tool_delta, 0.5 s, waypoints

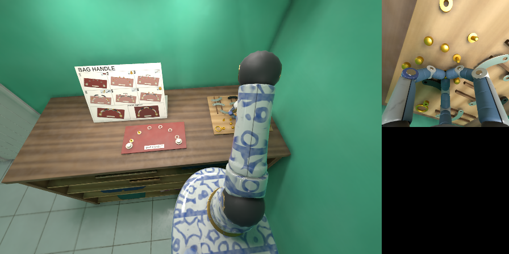R 269 695 533, 0 100 0, -11 0 99, 3, tips 0 -9 133, 8 5 133, -8 5 133. Base. Head -6 56. Camera 710, 0 82 57, 100 0 0

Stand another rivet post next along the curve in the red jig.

R501500481500500500497t500503498i495498496m505497495
